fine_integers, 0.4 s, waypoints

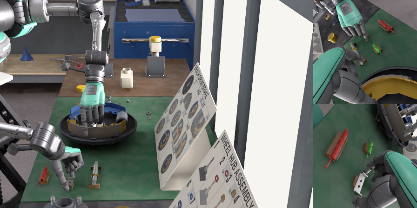R 573 -211 22, 25 8 -97, -36 93 -1, 34, tips 15 13 124, 15 81 125, 6 44 74, -10 40 66, -22 39 60. L 512 -4 107, 0 6 -100, -37 93 5, 71, tips 15 12 123, 15 -104 124, 6 -44 74, -10 -40 66, -21 -39 59. Base. Camera 1338 -1214 800, -40 83 -39, 90 44 2
57304,-21083,2233,-5345,28323,493,3413,1491,1293,12424,1502,8056,12512,580,4357,7421,-1000,4018,6611,-2161,3924,5961,51155,-391,10726,-5902,30729,901,7122,1503,1234,12282,1520,-10416,12423,606,-4361,7434,-1006,-4049,6561,-2114,-3945,5922,0,0,0

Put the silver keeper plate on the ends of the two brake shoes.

57317,-21087,2250,-5343,28324,487,2554,1490,1893,12424,1502,7556,12512,578,4358,7432,-1008,4003,6651,-2144,3932,5962,51405,860,13510,-7431,30432,845,5197,1500,-250,12397,1521,-9159,12507,644,-4387,7443,-1013,-4045,6562,-2150,-3947,5863,0,7,-2
